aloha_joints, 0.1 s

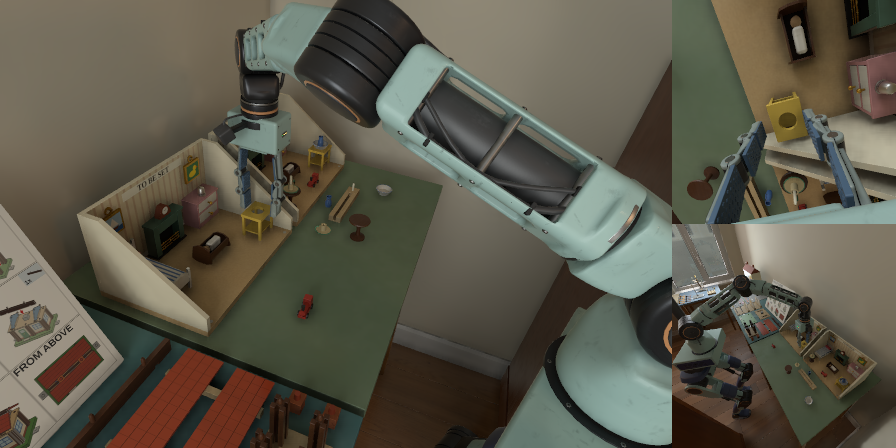R joints -25 65 -57 68 53 73 40, 653 -31 88, 0 0 -100, 94 35 0, 54. Torso joints 320. Base. Camera 103 436 557, 50 -65 -58, -74 -66 10
[-0.437, 1.132, -1.000, 1.187, 0.918, 1.272, 0.696, 0.39, 0.320, 0.000, 0.000, 0.000]

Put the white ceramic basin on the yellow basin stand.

[-0.443, 1.069, -1.013, 1.272, 0.892, 1.265, 0.630, 0.39, 0.320, 0.000, 0.000, 0.000]
